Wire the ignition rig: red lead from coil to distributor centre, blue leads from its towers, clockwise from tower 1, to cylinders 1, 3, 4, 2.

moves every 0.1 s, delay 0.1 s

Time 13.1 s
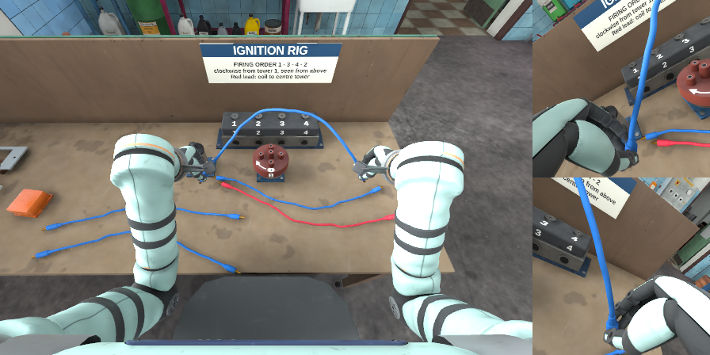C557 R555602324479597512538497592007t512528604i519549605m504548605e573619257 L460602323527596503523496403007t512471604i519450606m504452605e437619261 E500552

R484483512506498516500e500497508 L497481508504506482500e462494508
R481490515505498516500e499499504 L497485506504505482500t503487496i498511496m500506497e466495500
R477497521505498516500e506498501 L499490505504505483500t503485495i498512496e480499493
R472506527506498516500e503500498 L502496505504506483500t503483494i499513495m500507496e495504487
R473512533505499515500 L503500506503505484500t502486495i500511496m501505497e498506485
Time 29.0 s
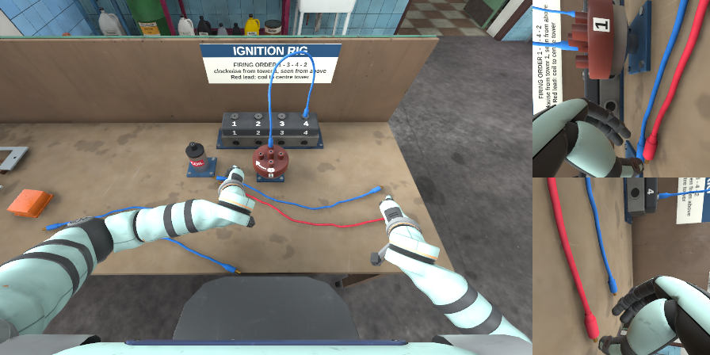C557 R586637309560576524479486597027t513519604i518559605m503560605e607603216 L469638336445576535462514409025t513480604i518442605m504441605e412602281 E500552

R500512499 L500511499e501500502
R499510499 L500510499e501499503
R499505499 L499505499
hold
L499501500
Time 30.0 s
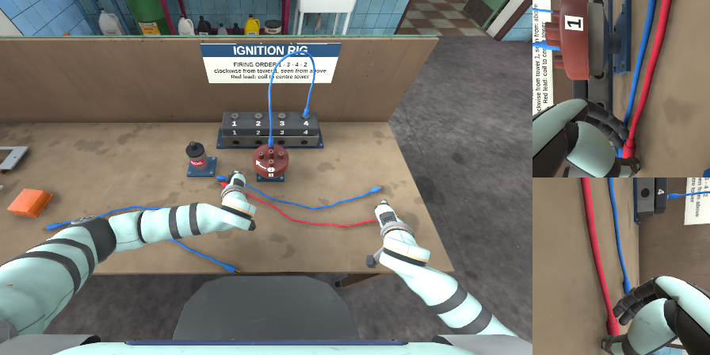C557 R586642310560576525478486597020t510523605i518555606m503555605e607604216 L469642337445576535462514409019t510476604i518444605m504446605e412602282 E500552

Rt502506500i500493500m500495500 Lt502497500i500504500m500505500
Rt502505500i500492499m500495500 Lt502497501i500505500m500505500
Rt501505500i500491499m500495500 Lt502497501i500505500m500505500
Rt501500500i500493499m500495500 Lt501496500i500506500m499500500
Rt501503499i500494498m500500499 Lt501500500i500507500m500499500
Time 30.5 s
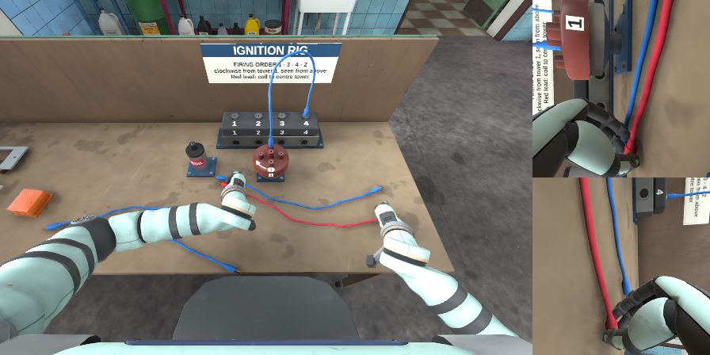C557 R586642310560576525478485596009t512528605i518551607m503548606e607604216 L469642337445576535462515409011t511473605i518447606m504452606e412602282 E500552

Rt501509497i500491497m500499499 Li500508499
Rt502516494i499488495m501497498 L498501499499499500500i500509499
Rt502518493i499485494m501495498 Lt501496499i500508498m500502499
Lt502489497i500509496m500504498
Rt503516494 Lt502483495i499513495m500506498
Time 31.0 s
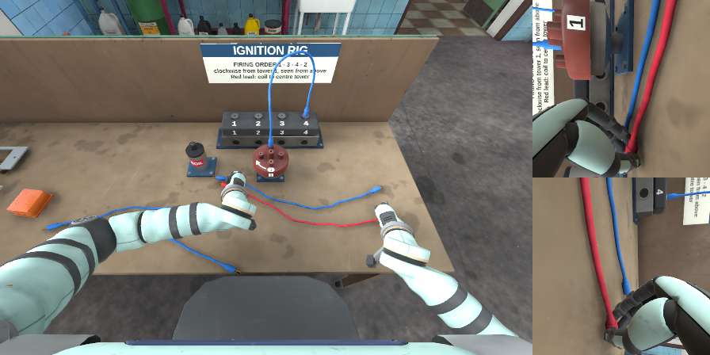C557 R586642310560576525478486596007t511530604i517550606m504549605e607604216 L469642337445576535463515408010t512473605i518450607m504452605e412602282 E500552

Rm500494497 Lt502482494i499514494m500505498
R500499499 L499500497t502484494
R499493500499500502500 L500494493499500498500m500506497
R497485500499501504500 L501485487499499495500
R492475502499502508500t503511496i500489496m500496498e502500505 L501475482499497491500t503489496i500510496m501504498
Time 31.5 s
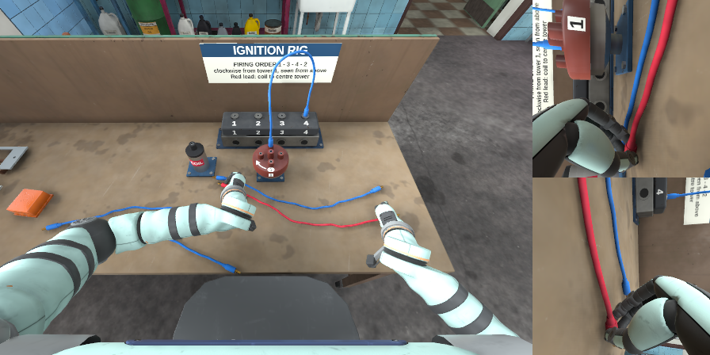C557 R586640310558577524479486597007t511530604i517550606m503548605e607604215 L469641334447578534463514408007t511471604i517451606m503453605e411603279 E500552

R488469504499502512500 L499470480499495487500t503487496i500511496
R483471507499502515500 L494472486499495485500t503485495
R479476510499502517500i499490497 L490477493499494483500t502483494i500512495m500505498e484498490
R477479511499503517500 L487480498499494483500
R477480511498503517500 L486481500498494483500
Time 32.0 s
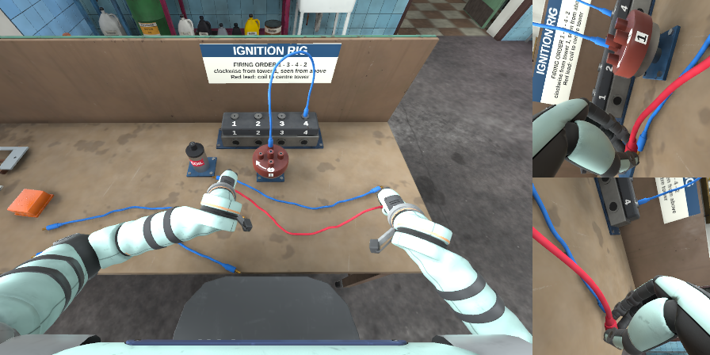C557 R577627314537591520487483598007t512529604i518549606m503548605e603609224 L467628328467590528477521405007t511472604i518452606m504453605e404604273 E500552

R477480511498502517500 L486481499498494482500
R477481510499502518500e486511523 L486482499499494482500
R478482509499503518500e486509522 L486482499499495483500
R478482509499503517500 L487482499499495483500t505483494i498511496
R477481509499503517500 L487482499499494482500e480489488
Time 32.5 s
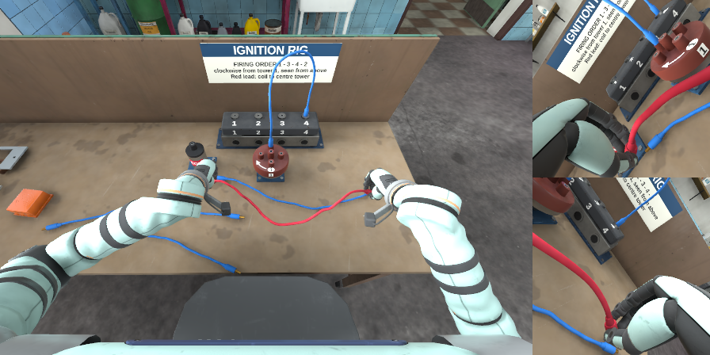C557 R563618320505599516497484599007t512529604i518549606m503548605e594615236 L461618327497597522494522403007t510472604i518452605m503452605e393601266 E500552

R478482508498503517500 L486483499499494483500
R478483509498502517500 L486483500499494483500
R477482509499502517500 L486482501498494482500
R475483510499503517500 L485482505498495482500
R473484512499503518500 L484482510499495483500
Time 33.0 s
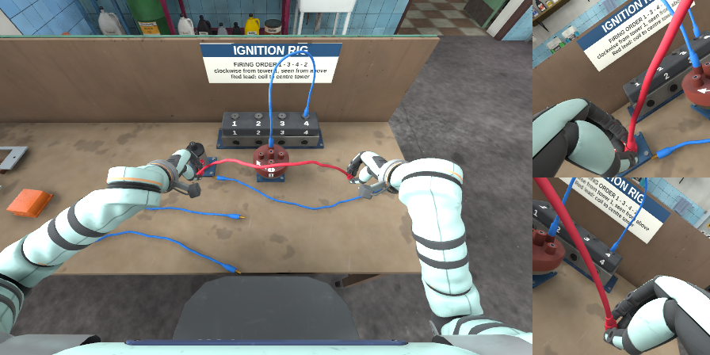C557 R549608325474596514507488599007t512529604i518549606m503548605e584618248 L454608328528594520512518402007t512472604i517451606m503453605e383595258 E500552

R470484514499502518500t503513496i499490496m501497499 L483482517499494483500
R468485515498502517500t504514496i499489496 L482481523499494482500
R465486516498503517500t504516495i499488495m500496499 L481480529499494482500
R463486517499503517500t504517494i499487495m500495498e485497519 L481480534499494483500
R464487517499502517500e493495518 L482483534499495484500
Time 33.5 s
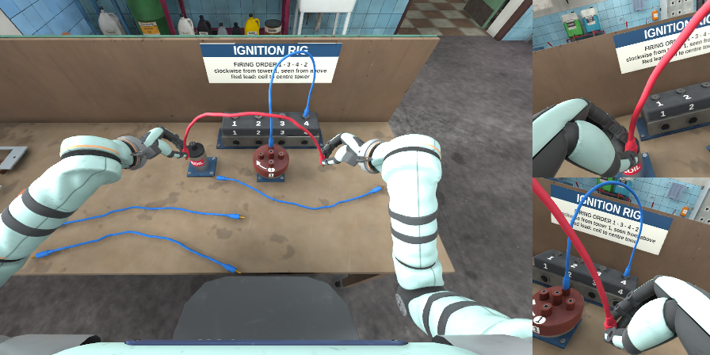C557 R530600334444582513515495599007t512529604i518550606m503548605e573618259 L445598341556580522527508404007t512472604i517451606m503453605e379590257 E500552

R468489515499502515500t503517494e497494516 L486489532499495485500
R477491510500502511500e496496511 L495503524500496489500
R487494505501501507500 L503515515500497494500
R495497501t503515495i499488495m500497498 L507520508
R499498499500500501500t503512496i499490496m500498499 L508518503
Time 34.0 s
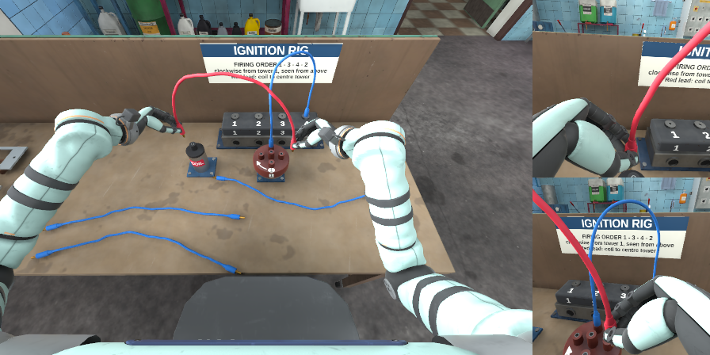C557 R516596340429569514518500598007t512529604i518549606m503547605e571617264 L442599355570567525534499406007t512472604i517451606m503453605e384594261 E500552

L505510500501500500500
L503502499t502484494m500505497
hold
hold
hold
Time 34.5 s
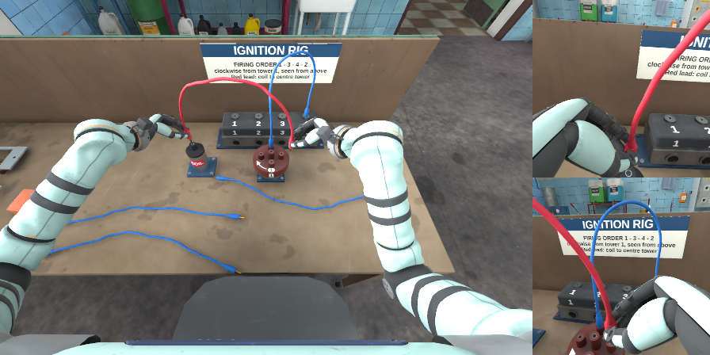C557 R516596340429569513518500598007t513529604i518550606m503548605e570617264 L443603356570567526534500406007t512471604i517451606m503453605e386596260 E500552

hold
R502499499
R503499499 L502498499
hold
hold
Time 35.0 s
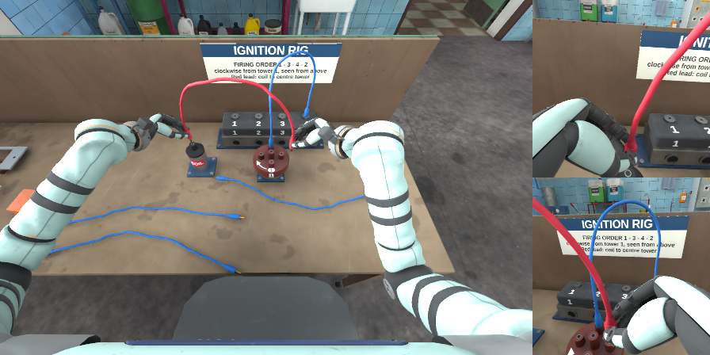C557 R517596340429569513518500598007t513529604i518550606m503548605e571617264 L444603356570567526535500406007t512471604i517451606m503453605e386596260 E500552

hold
Rt501513496 L500502499501501500500
L500505499502502500500
L501506498
L501505498
L500504499
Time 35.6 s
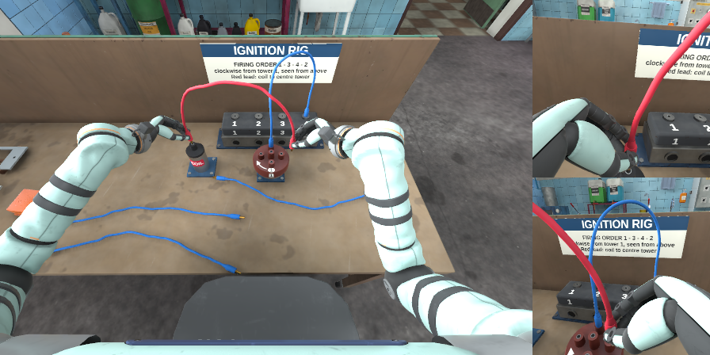C557 R517596340429569513519500598007t512529604i518550606m503548605e571617264 L444606356570567525533502406007t512471604i517451606m503453605e386597259 E500552

L501503499
L501501499
hold
hold
L501503499t502481493i500515494m501507497
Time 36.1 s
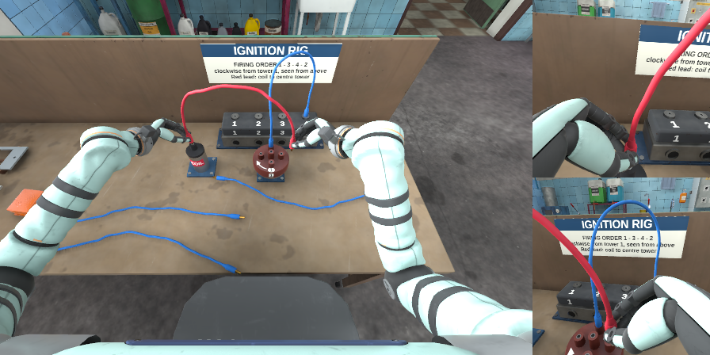C557 R517596340429569513519500598007t512529604i518550606m503548605e571617264 L443607356570567526533502406007t512471604i517451606m503453604e386598259 E500552

L502505499t503474489i500519492m501509496
L502506499t503474488i499520491
L502506500t503474488m501510495
L502508499500500501500
L502509499
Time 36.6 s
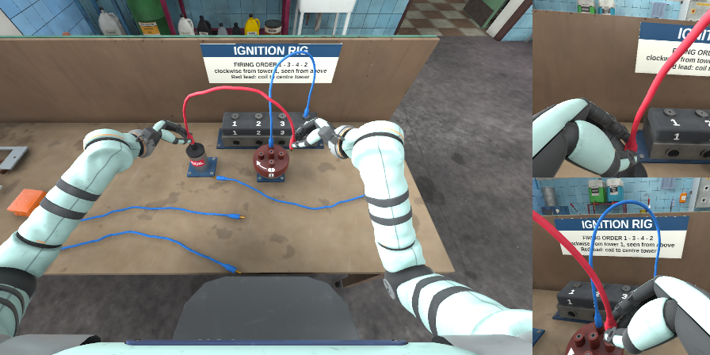C557 R517596341429569514519500598007t512529604i518550606m503548605e571617264 L444609356570566526533502406006t512470604i520451606m504452605e387599259 E500552

L502510500
L502511500t503474488m500509496
L502511500
hold
hold
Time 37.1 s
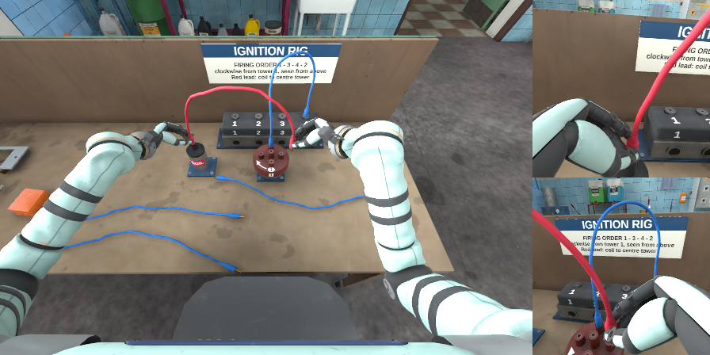C557 R517596341429569514519500598007t512529604i518550606m503548605e571617265 L443611356570566526533503406006t515470603i521450606m504451605e388599259 E500552

hold
L502501500
L501497500
L502497500
hold
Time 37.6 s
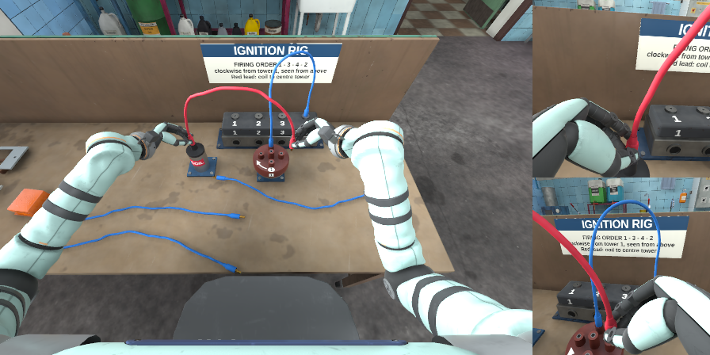C557 R517596341429569513519500598007t512529604i518550606m503548605e571617264 L443611356570567526533502406006t514470604i521451606m504452605e387599258 E500552

hold
R501499499
Lt502480492i496516494m500507497
Lt501493498i498505498m500502499
L501500500t500501500i500499500m500499500
L501500500t500501500i501499500
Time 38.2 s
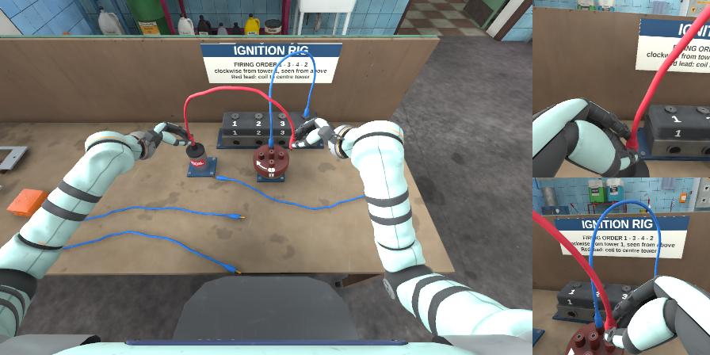C557 R517596341429569514519500598007t512529604i518550606m503548605e571617264 L444610356570567526533502406008t513471604i520449606m503452605e387599258 E500552

R500498500500501500500 L500499499t500501500i501498500m500497500
R495497505500503500500e501497508 L494495497t500502500i501498500m500497500
R489497510500506499500e501493514 L486490494t500506500i500494499m500493500
R482499514500509498500e494492517 L477484490500501500500t500507500i498494499m500494500
R478503516500510498500t503513496i500490497m500497499e491492518 L470479487500502499500t500504500i497496499m500495500
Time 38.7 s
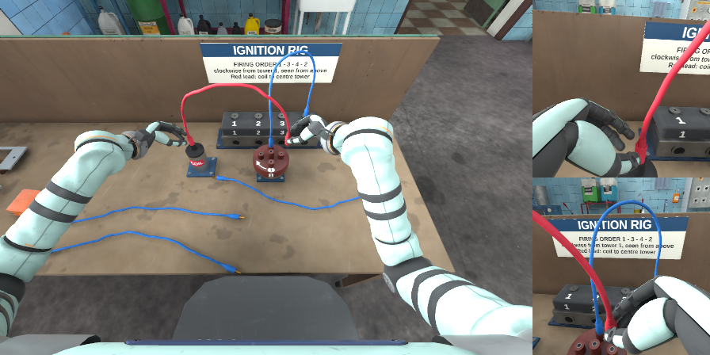C557 R512596345431570519527500596007t512529604i518550606m503548605e569614269 L437607353570567525532502405019t513476604i521444606m503445605e382595254 E500552

R481511512500507499500e493496510 L468474483500503499500
R486518508500504500500t504515495i499488496m500496498e495501500 L476471480500505499500i498501500
R491520504t503513495i499489496 L505479478500506499500t499500501
R494517502t503512496i499490496m501497498 L533490478500507499500
R498510501m501497499 L546496479499506499500
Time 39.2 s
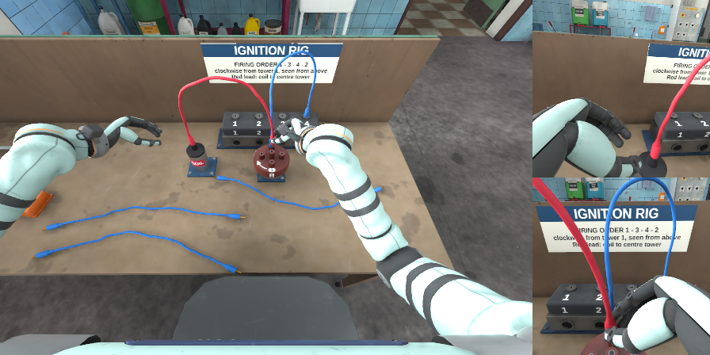C557 R504605350434571524534500594007t512529604i518550606m503548605e568614270 L434596343573566519524501403022t513478605i518443606m503443605e374584248 E500552

L547499481499505499500
L545500482500505499500e514518509
Rt502513496i499490497 L541499483500505498500e515519510
L532499486500504499500
L522499491500503500500
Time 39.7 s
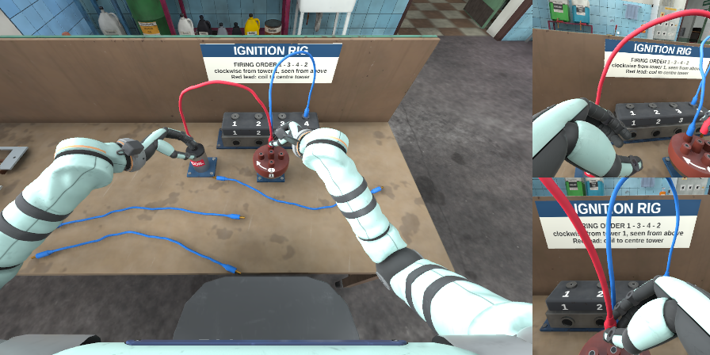C557 R504606350434571524534500594007t513529604i518550606m504548605e567614270 L457597333576564512515500401022t512478605i518443606m503443605e380592252 E500552

L512498495
hold
L501499499
hold
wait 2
R502503499
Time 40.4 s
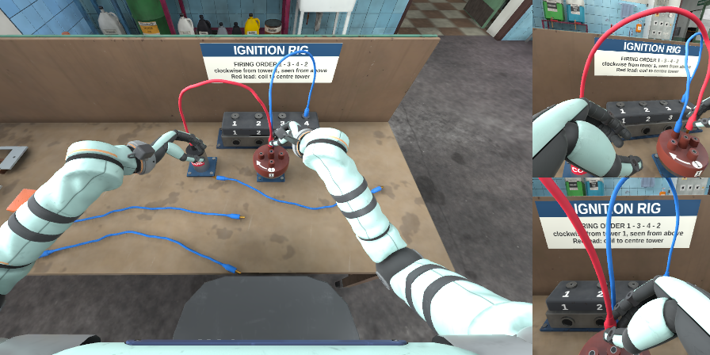C557 R504606350434571524534500594007t512529604i518550606m504548605e567614270 L460597332576564511514500401022t512478605i518443606m503443605e381593254 E500552

R502506499499501499500
R502506499
R501504499
R501504499
R501504498
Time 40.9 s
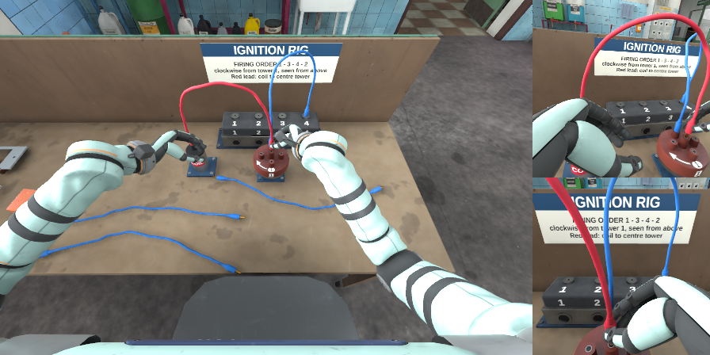C557 R504609350435572524535500594007t512529604i518550606m504548605e568615268 L460597332576564511514500401022t512478605i518443606m503443605e381593254 E500552

hold
Rt503513496i499489496
Rt503515495i498488496m500496498
Rt503516494i498487495
Rt503520492i498484494m500494497
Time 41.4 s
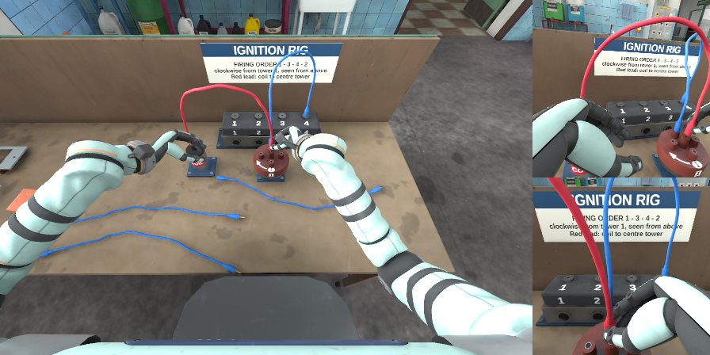C557 R504610350434572524535500594006t513529604i518550606m504548605e568615268 L460597332576564511514500401022t512478605i518443606m503443605e381593254 E500552

R500503499t504527488i499479491m500492496
R500505499t504527487i499479490
R500507499m501492496
R499508499i499478490
R499507499
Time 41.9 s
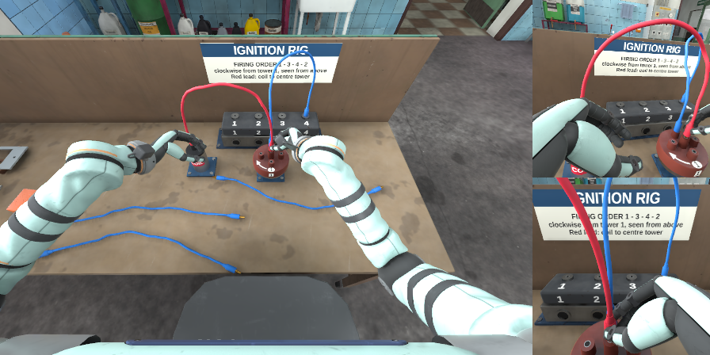C557 R504612350434571524535500594005t514531604i519550606m503547604e568616267 L460597332576564511514500401022t512478605i518443606m503443605e381594254 E500552

R498509499
R498510500
R498511500
R497510500
hold
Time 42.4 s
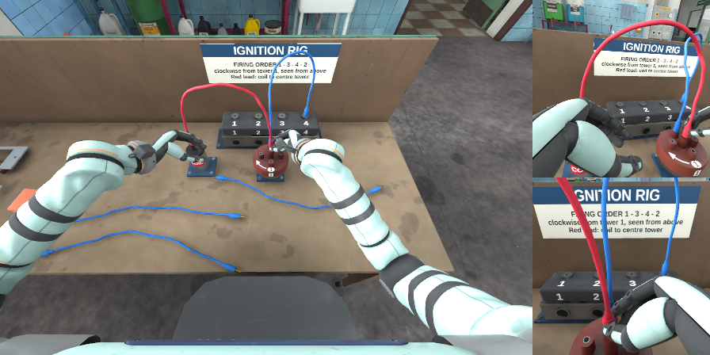C557 R504614351434571525535500594001t516532604i521551607m504541601e568616267 L460597333576564511514500401022t512478605i518443606m503443605e381594255 E500552

hold
hold
R499501501
R500497501
R500497501
